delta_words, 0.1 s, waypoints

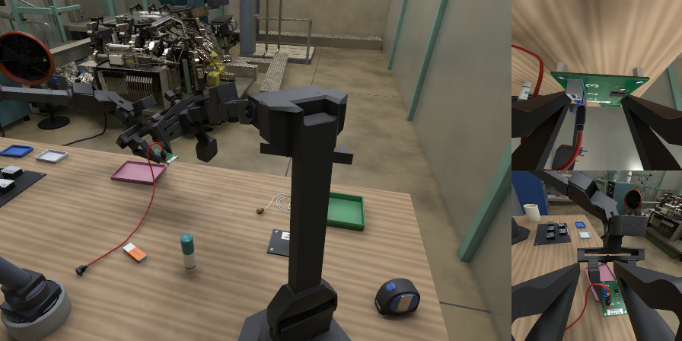R -235 330 722, -78 36 52, 50 -15 85, 33. L -253 463 789, 70 64 -33, 42 0 91, 49. Camera 566, 1 54 84, 100 -1 0

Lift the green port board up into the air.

R left 15 down 28 away 10 tipleft 8 L left 38 up 10 away 5 cw 7 close 9
